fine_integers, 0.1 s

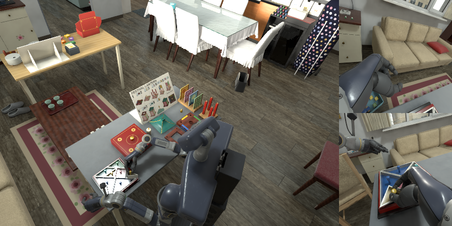R 434 41 65, -38 69 -62, 79 58 17, 2, tips 15 35 124, 16 60 125, 6 44 73, -10 40 65, -21 39 58. L 550 302 111, 72 -33 -61, -41 -91 1, 13, tips 15 -27 124, 15 -67 126, 7 -44 74, -10 -40 66, -21 -39 59. Base. Camera -6 542 1315, 25 -64 -73, -91 -42 5
43352,4093,6523,-9668,-21236,-6791,186,1537,3499,12426,1575,6006,12472,641,4363,7257,-973,4018,6458,-2134,3901,5803,54997,30209,11065,26020,-5586,12740,1266,1490,-2746,12427,1494,-6673,12567,661,-4352,7364,-968,-4030,6573,-2132,-3878,5926,0,0,0

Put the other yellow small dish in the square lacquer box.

43315,4049,7173,-9669,-21237,-6795,0,1640,4355,12143,1641,5397,12252,641,4361,6967,-972,4017,6167,-2019,3949,5555,54981,30212,11081,26023,-5588,12740,1225,1508,-2762,12427,1469,-6570,12558,649,-4311,7310,-969,-4040,6513,-2102,-3892,5861,-7,-11,-1
